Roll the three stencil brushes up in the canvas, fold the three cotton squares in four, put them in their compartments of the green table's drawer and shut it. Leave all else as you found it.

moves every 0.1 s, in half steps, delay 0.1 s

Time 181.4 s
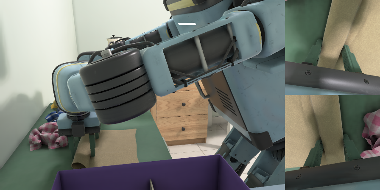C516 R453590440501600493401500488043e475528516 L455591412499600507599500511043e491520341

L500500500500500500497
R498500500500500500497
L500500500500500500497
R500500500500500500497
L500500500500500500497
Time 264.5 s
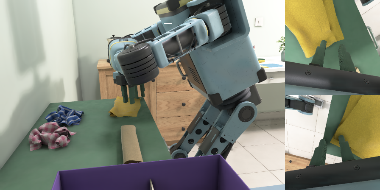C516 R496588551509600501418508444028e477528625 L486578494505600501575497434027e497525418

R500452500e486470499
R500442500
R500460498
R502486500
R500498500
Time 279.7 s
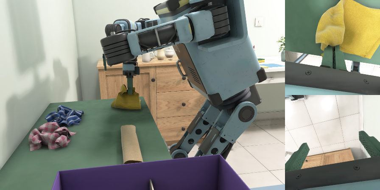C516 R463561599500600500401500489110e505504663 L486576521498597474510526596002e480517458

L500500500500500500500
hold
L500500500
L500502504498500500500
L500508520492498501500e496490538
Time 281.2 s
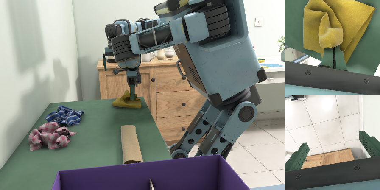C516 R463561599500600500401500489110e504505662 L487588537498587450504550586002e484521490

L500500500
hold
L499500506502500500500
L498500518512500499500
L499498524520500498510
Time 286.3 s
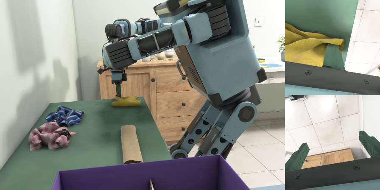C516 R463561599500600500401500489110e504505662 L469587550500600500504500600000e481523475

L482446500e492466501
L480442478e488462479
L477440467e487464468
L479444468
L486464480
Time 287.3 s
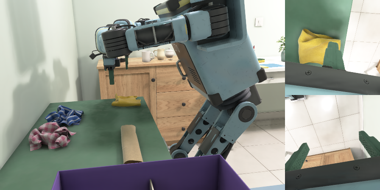C516 R463561599500600500401500489110e504505663 L462570546500600500505500600000e479513470

R489500469500492500495 L489494451500528500510
R486500460500490500500 L486492438500534500500
R486500460500490500495 L488492438500536500503
R488500463500490500500 L488490440500536500500
R488500465500490500495 L488492440500534500505
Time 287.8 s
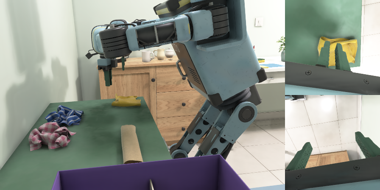C516 R459561589500600500402500480095e496506656 L459567530500600500535500594013e479512455

R486500462500490500500 L488492440500534500500e508484447
R486500462500488500495 L488492438498536500504
R488500463500488500500 L488490440498534500500
R488500463500490500495 L488492438500534498505
R488498463500490500500 L488490438500534500500
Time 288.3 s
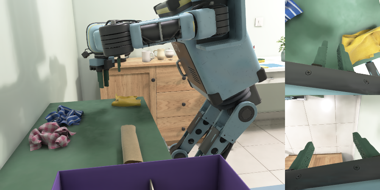C516 R456561580500600500404500471080e489507650 L456565516500600500561500579027e481509444

R488500463500490500495 L488492440500536500504
R488500463500490500500 L488492440500536500500
R486500462500490500495e473496469 L488492440500534500505
R486500462500490502500 L488492440498534500500
R486500460500490502496 L488492440498536500500e518484460
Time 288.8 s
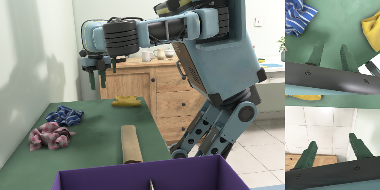C516 R453561570500600500407500462070e481508641 L453563499500600501583500555036e486507430

R485506450500488500500 L490494447500534500500
R482514440500486500495 L491498451500534500500
R479518431500484500500 L491500455500534500500
R479516431500484500496 L489498455500532500500
R479516431500484500500 L491498455500532500500
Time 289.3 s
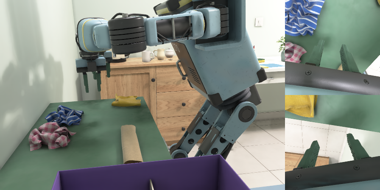C516 R448564554500600501413500450057e473510628 L450562486500600501597500526036e491505420

R479516431498484500496 L491498455498534500500
R479518431498486502500e479502435 L491500455498534500500
R479518431500486502496 L491500455500532500500
R479514431500484500500 L492498457500532500500
R481516432500484500496 L491498455500534502500
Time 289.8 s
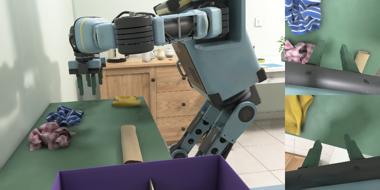C516 R441569534500600500422501437049e466512606 L448562472500600500600500492036e497504412

R481516434500486502500 L491498455500534502500e518490478
R479516431500486502496 L491500455500532500500
R479516431500484500500 L490498457500532500500
R479516431500484500496 L492498457500534500500
R479516433498486502500 L491498455500534500500
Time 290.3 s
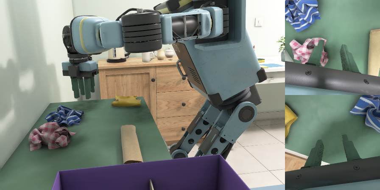C516 R436573517501600501431501427037e465513589 L445561461500600500593500464036e501503408

R481516434498486502496 L490500457500534500500
R481516432500484500500 L490500457498532500500
R483514436500486500500 L492498459498530500500
R488508461500492502500 L495498473500520500500
hold
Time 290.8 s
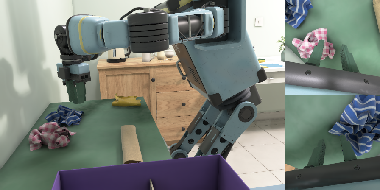C516 R431577499501600501441501419033e469515566 L443561450500600500579500438036e505503404

L500500502
hold
R500504498500498500500
R500522498500494500500
R498544498500492500500e509514493
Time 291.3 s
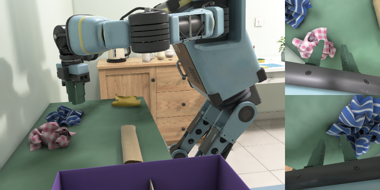C516 R431578499500600500443500418033e469515564 L443561449500600500578500437036e505503403

R498554500500490500500
R498550500500488500500
R500536500
R500518498
R500510500
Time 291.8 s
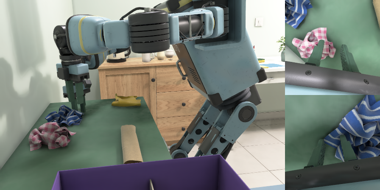C516 R431590499500600500449500414033e472520561 L443561449500600500578500438036e505503403

R500508500
hold
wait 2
R500500500500500500494
R500500500500500500495
hold
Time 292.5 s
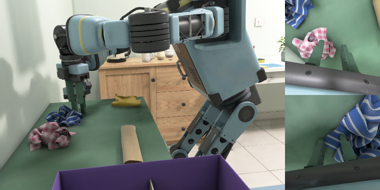C516 R431591498500600500449500414033e472521561 L443561449500600500578500438036e505503403

hold
R500500500500500500495
hold
R500500500500500500495
hold
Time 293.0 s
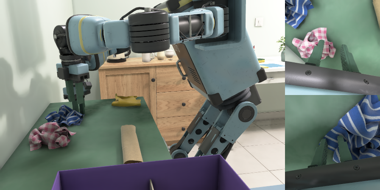C516 R431591498500600500449500414019e472521561 L443561449500600500578500438036e505503403

R500500500500500500495
hold
R500500500500500500496
hold
hold
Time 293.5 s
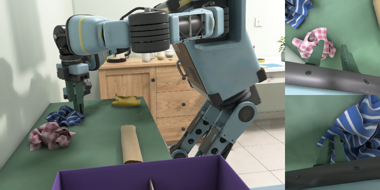C516 R431591498500600500449500414009e472521561 L443561449500600500578500438036e505503403

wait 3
R500500500500500500503
R500500500500500500503
R500500500500500500495
hold
R500500500500500500497
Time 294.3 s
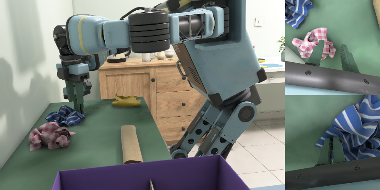C516 R431591498500600500449500414004e472521561 L443561449500600500578500438036e505503403

hold
hold
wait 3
R503498510500496500518
R506498519500492500527
R504498519
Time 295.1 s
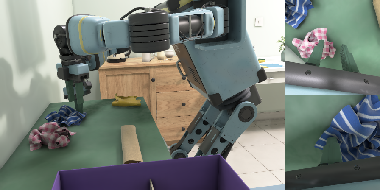C516 R431591499500600500450500413000e472521562 L443561449500600500578500438036e505503403

R505498513500498500521
R503500508
R503500508
R504502504
R500504502
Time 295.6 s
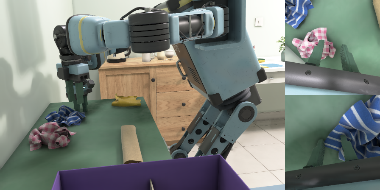C516 R432590503500600500452500412035e470521568 L443561449500600500578500438036e505503403

R500506500
R500506500
hold
hold
R500504500500500498496
hold
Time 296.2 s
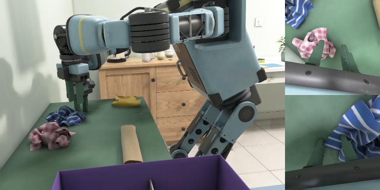C516 R432591503499600500452500412035e470521568 L443561449500600500578500438036e505503403

hold
hold
R500504502500500500495
hold
hold
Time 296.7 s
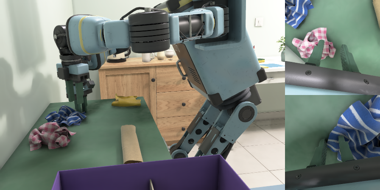C516 R432591503500600500453500412026e470521568 L443561449500600500578500438036e505503403

R502504502502502500496
hold
R500504502500500498500
R500504502500500498495
hold
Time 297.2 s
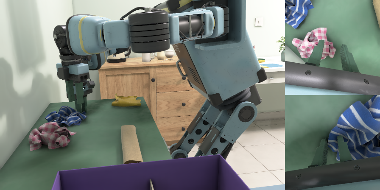C516 R432591503500600500452500412018e470521568 L443561449500600500578500438036e505503403

hold
R502504500500500500495
hold
hold
hold
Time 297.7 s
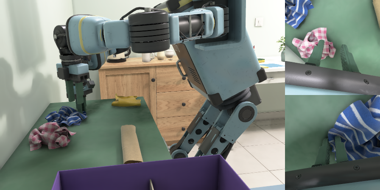C516 R432591503499600499452499412013e470522568 L443561449500600500578500438036e505503403

R500504502502500498496
hold
hold
R500504502500500500497
hold
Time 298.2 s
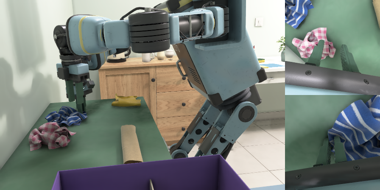C516 R432591503500600500452500412008e470521568 L443561449500600500578500438036e505503403

hold
hold
R502504502500500500497
R502504502500500500504
R500504502502500498497
hold
